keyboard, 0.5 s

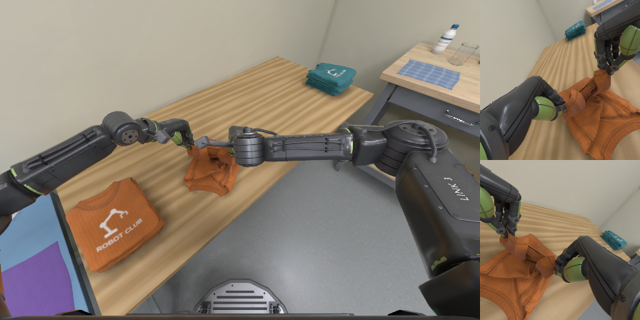R -28 456 421, -19 96 22, 3 -22 97, 0, tips 14 38 125, 19 54 126, 4 52 126, -13 47 122, -27 49 109. L -168 459 448, 27 96 10, -42 21 -88, 0, tips 14 -41 125, 19 -51 126, 3 -50 126, -13 -47 122, -27 -49 110. Base. Head 0 50. Camera 591, 0 77 64, 100 0 0

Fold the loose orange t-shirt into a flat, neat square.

R> a13 f54 s33 i9 e3 l1 L> a12 f52 s33 i9 q4 l3
